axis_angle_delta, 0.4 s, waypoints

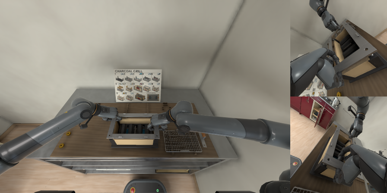R 400 -65 148, 0 2 -100, 19 98 2, 11, tips 17 27 107, 26 64 109, 6 45 64, -13 42 57. L 464 197 149, 21 0 -98, -17 98 -4, 11, tips 17 -27 108, 25 -64 109, 6 -45 63, -14 -43 56. Base. Head 0 45. Camera 132 0 694, 71 0 -71, 0 -100 0

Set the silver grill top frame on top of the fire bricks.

right position: -0.1 0.0 -0.9; rotation: -0.40 -0.79 0.46 0.6; gripper: 0.0; thumb: 0.3 1.3 -0.5; index: -0.1 -1.5 -0.8; middle: 0.0 0.0 0.0; ring: 0.0 -0.1 0.1
left position: 0.0 -0.1 -0.9; rotation: 0.84 0.36 0.41 0.9; gripper: 0.0; thumb: 0.2 -1.4 -0.6; index: -0.1 1.5 -0.8; middle: 0.0 0.0 0.0; ring: 0.0 0.0 0.0
base: 0.0 0.0 0.0
head: 0.0 0.1
